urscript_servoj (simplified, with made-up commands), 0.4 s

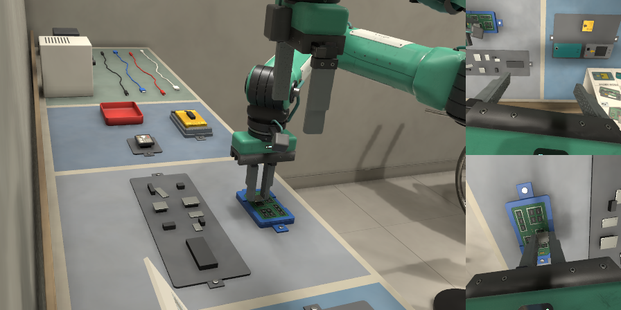R joints 96 69 -99 127 -92 86 -41, 449 -319 37, 1 -1 -100, 99 16 1, 19. L joints 118 10 -88 89 -62 97 -99, 497 -61 298, 0 0 -100, 0 100 0, 110. Torso joints 553. Camera 701 462 469, -22 -89 -40, -97 21 8
right: servoj([1.6714, 1.2094, -1.7357, 2.2180, -1.5985, 1.4927, -0.7232])
right: rq_move(212)
left: servoj([2.0670, 0.1747, -1.5363, 1.5502, -1.0827, 1.6934, -1.7265])
left: rq_move(0)
set_torso([0.553])

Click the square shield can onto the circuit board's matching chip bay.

right: servoj([1.6610, 1.2098, -1.7400, 2.2285, -1.6065, 1.4839, -0.7120])
right: rq_move(220)
